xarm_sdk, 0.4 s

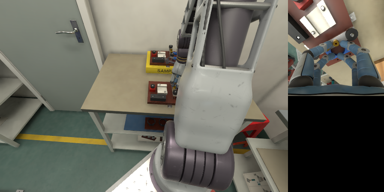R 576 -334 71, -3 -3 -100, 30 -95 2, 20, tips 18 -17 146, 18 18 146, -18 10 144, -18 -10 144. Base. Camera 287 141 543, 53 -42 -74, -63 -78 0
arm.set_servo_cartesian([576.0, -334.3, 71.0, 179.0, 2.0, 17.5])
arm.set_gripper_position(133)
arm.move_thumb(17.9, -17.4, 145.9)
arm.move_index(18.4, 18.3, 146.4)
arm.move_middle(-18.4, 10.2, 144.0)
arm.move_ring(-18.4, -10.2, 143.9)
base.move(0.0, 0.0, 0.0)

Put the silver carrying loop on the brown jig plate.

arm.set_servo_cartesian([575.8, -334.2, 87.2, 179.0, 2.0, 17.5])
arm.set_gripper_position(142)
arm.move_thumb(18.0, -18.4, 145.9)
arm.move_index(18.4, 18.2, 146.5)
arm.move_middle(-18.4, 11.0, 144.0)
arm.move_ring(-18.4, -10.9, 144.0)
